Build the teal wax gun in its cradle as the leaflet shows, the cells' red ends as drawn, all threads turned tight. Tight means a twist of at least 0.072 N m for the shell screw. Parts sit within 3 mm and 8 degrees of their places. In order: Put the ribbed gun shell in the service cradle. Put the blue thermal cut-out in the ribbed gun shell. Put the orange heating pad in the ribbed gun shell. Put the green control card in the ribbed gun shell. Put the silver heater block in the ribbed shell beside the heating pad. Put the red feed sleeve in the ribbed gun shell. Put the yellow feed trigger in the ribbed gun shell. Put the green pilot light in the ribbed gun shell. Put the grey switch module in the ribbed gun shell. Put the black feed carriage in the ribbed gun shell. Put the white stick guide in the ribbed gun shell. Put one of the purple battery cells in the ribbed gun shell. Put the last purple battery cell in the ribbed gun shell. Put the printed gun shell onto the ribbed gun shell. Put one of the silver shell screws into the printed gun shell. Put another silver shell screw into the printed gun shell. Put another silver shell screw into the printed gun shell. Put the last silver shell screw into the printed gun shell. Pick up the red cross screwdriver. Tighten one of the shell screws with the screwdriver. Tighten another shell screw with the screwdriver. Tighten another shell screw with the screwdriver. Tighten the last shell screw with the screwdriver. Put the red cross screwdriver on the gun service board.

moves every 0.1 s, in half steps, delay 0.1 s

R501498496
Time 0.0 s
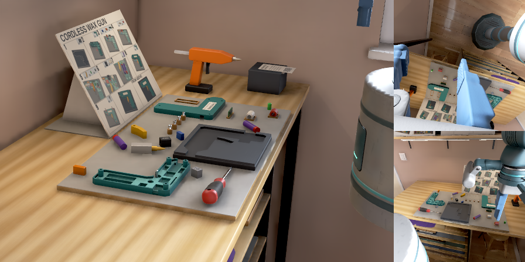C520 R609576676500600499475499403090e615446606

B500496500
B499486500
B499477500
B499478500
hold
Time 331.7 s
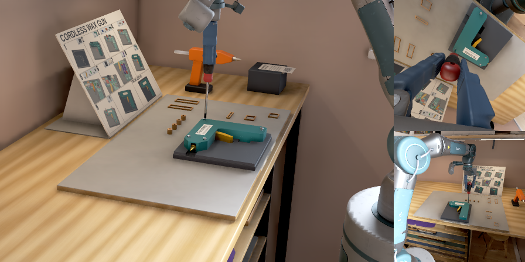C520 R511602663503600500516499401031e582525602

R511498511501376498500
R509498513502376499500
R506498514502376501500
R505498512502378499500
R502500509502386499500
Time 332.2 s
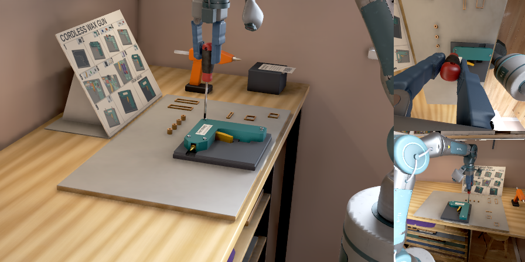C520 R513602667502600502595499468031e583525603

R500502500502424499500
R502504494502476499500
R502502486502544499500
R501502482500596500500
R497502481498622501500
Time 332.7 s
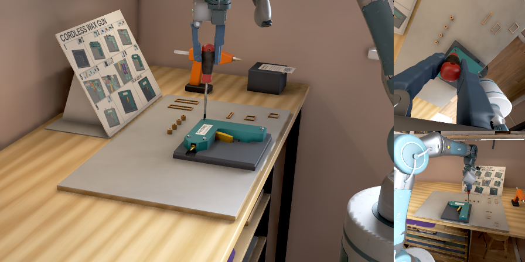C520 R513603666501600504600499491031e584524602

R495502482498626501500
R490502485498628501500
R487502486499628502500
R486502490499628502500
R485502494501628504500
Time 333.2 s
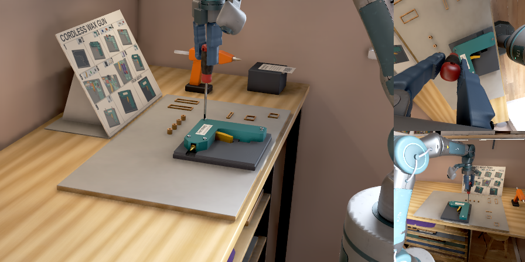C520 R511603663505600501537499407031e580526602

R484502498501628504500
R483502502501628502500
R484502506501626502500
R487502509503626503500
R492502512503628503500
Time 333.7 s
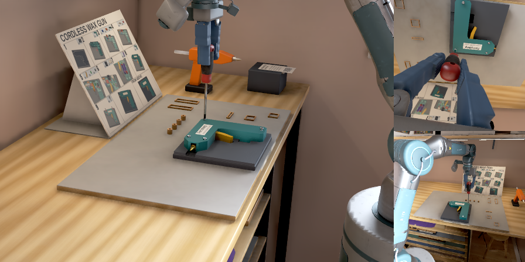C520 R507603664505600497434501425031e577529606

R494502515504628501500
R498502516504628501500
R502502517504628499500
R506502516504628499500
R510502515504628499500
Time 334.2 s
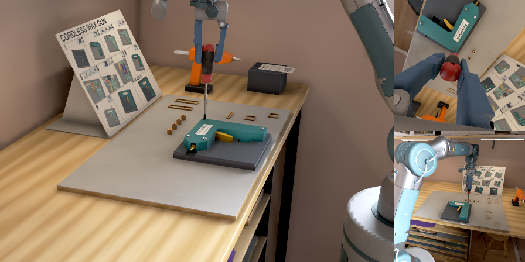C520 R505603667500600496403501525031e577530608

R513502512504628499500
R516502511505628497500
R515502506503628497500
R513502504503620497500
R510502501502578499500
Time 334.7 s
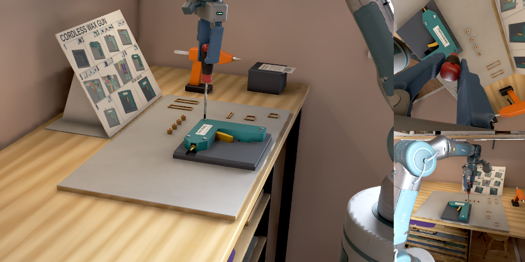C520 R508603670497600499479501598031e580528607

R506502500501534498500
R502502499
hold
hold
R499496496502492499500
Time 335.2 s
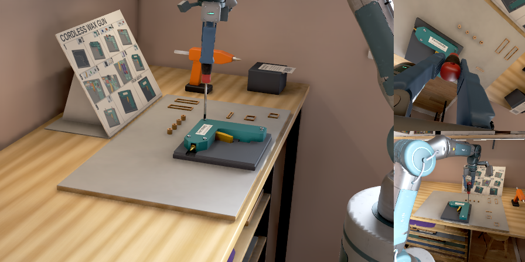C520 R509603671498600500503500600031e580528607

R495490496502478499500
R491490493500440500500
R488494490500404500500
R490500485500382500500
R491498481499376502500
